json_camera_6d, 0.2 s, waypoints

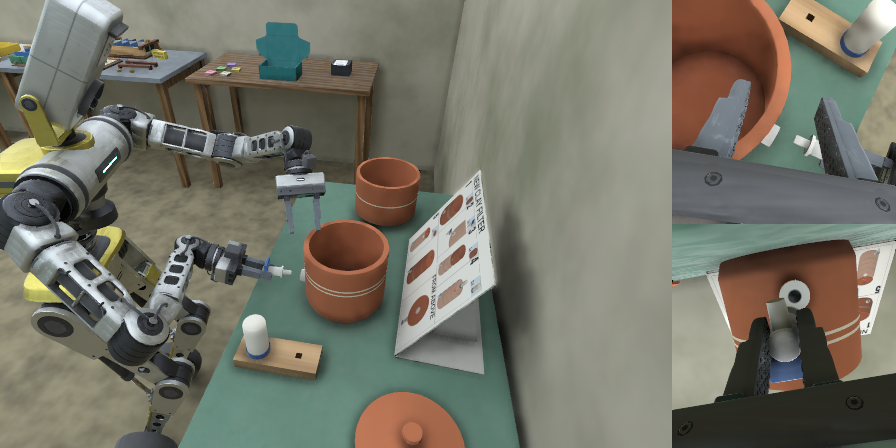R -171 121 1003, 96 26 7, 9 -55 83, 20. L -73 7 914, 10 99 -11, -99 9 -14, 50. Base. Camera 1585, 1 -80 -60
{"right": {"position": [-0.171, 0.121, 1.003], "rotation": [-0.257, 0.790, 0.557, 0.089, -0.554, 0.828], "gripper": 0.020}, "left": {"position": [-0.073, 0.007, 0.914], "rotation": [0.126, -0.121, -0.985, -0.986, 0.089, -0.138], "gripper": 0.050}, "base": [0.000, 0.000, 0.000]}

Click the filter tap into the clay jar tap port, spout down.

{"right": {"position": [-0.165, 0.112, 1.009], "rotation": [-0.209, 0.757, 0.620, 0.177, -0.594, 0.785], "gripper": 0.000}, "left": {"position": [-0.073, 0.006, 0.914], "rotation": [0.127, -0.123, -0.984, -0.986, 0.091, -0.138], "gripper": 0.050}, "base": [0.000, 0.000, 0.000]}
